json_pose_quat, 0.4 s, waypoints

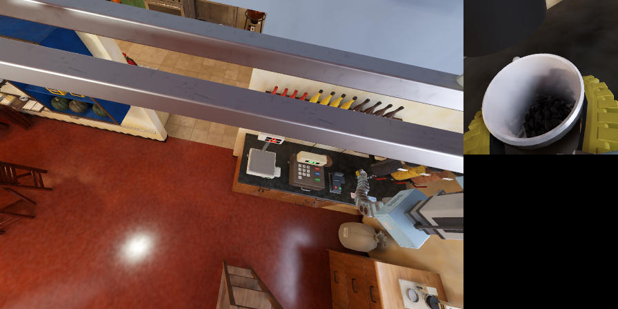R 791 129 933, 83 29 -47, 33 -95 0, 76. Base. Camera -987 552 2621, 27 30 -91, 86 -50 9
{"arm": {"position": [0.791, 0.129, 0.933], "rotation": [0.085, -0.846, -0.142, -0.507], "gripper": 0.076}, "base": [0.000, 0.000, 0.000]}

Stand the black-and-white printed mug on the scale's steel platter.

{"arm": {"position": [0.772, 0.113, 0.948], "gripper": 0.053}}
